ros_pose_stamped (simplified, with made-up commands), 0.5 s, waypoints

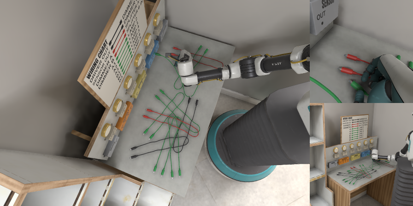R 400 -546 788, 27 -23 -94, -66 -76 -1, 10, tips 17 29 106, 18 64 108, 6 44 74, -10 40 66, -22 39 60. Base. Camera 617 36 1985, -2 -29 -96, -97 25 -6
pose: {position: {x: 0.3997, y: -0.5458, z: 0.7879}, orientation: {x: 0.921, y: -0.345, z: 0.169, w: 0.061}}
gripper: {position: 0.0097}
thumb: {thumb_x: 0.0172, thumb_y: 0.0293, thumb_z: 0.1059}
index: {index_x: 0.0179, index_y: 0.0643, index_z: 0.1082}
middle: {middle_x: 0.0065, middle_y: 0.0438, middle_z: 0.0737}
ring: {ring_x: -0.0101, ring_y: 0.0398, ring_z: 0.0660}
little: {little_x: -0.0215, little_y: 0.0388, little_z: 0.0598}
base: {forward: 0.0000, left: 0.0000, turn_left: 0.000}

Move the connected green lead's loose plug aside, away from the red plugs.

pose: {position: {x: 0.3997, y: -0.5456, z: 0.7746}, orientation: {x: 0.921, y: -0.344, z: 0.171, w: 0.061}}
gripper: {position: 0.0098}
thumb: {thumb_x: 0.0172, thumb_y: 0.0299, thumb_z: 0.1066}
index: {index_x: 0.0179, index_y: 0.0643, index_z: 0.1081}
middle: {middle_x: 0.0065, middle_y: 0.0438, middle_z: 0.0735}
ring: {ring_x: -0.0102, ring_y: 0.0408, ring_z: 0.0653}
little: {little_x: -0.0213, little_y: 0.0387, little_z: 0.0599}
base: {forward: -0.0001, left: -0.0004, turn_left: 0.000}
